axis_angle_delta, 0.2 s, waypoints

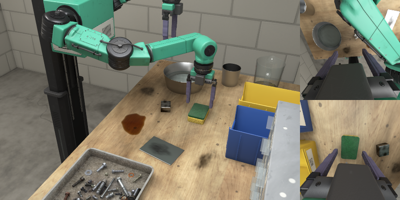R 578 -39 969, 0 0 -100, -100 1 0, 80. L 424 21 1185, 0 0 -100, 0 -100 0, 80. Camera 795 -1027 1620, -33 77 -54, 92 40 0

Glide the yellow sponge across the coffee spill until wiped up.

right position: 0.1 -0.2 -0.6; rotation: 0.98 0.19 0.00 2.0
left position: 0.0 0.0 0.0; rotation: -0.03 -1.00 0.03 0.1
